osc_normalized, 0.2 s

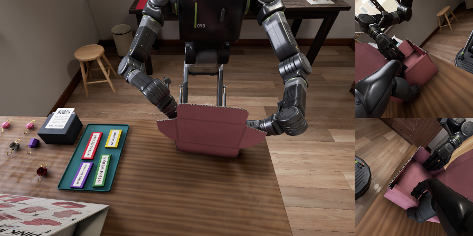R 499 -104 822, 0 -9 -100, 9 99 -9, 36, tips 15 22 124, 21 72 125, 4 73 125, -12 70 122, -28 72 109. L 521 104 804, -5 -20 -98, 27 94 -21, 3, tips 17 -36 124, 22 -55 126, 5 -53 125, -13 -50 122, -27 -51 109. Base. Camera 1008 -70 1454, -67 -8 -74, -7 100 -4

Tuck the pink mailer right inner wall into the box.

[-0.011, -0.004, -0.037, -0.004, 0.006, -0.013, 0.63, 0.004, 0.021, -0.002, 0.000, -0.017, -0.004, -0.001, -0.016, -0.007, 0.000, -0.007, 0.000, 0.000, -0.007, 0.000, 0.000, -0.002, 0.001, 0.000, 0.000, 0.000, 1.00, -0.007, 0.007, 0.006, 0.000, 0.000, 0.000, 0.000, 0.000, 0.000, 0.000, 0.000, 0.000, 0.000, 0.000, 0.000, 0.000, 0.000, 0.000]
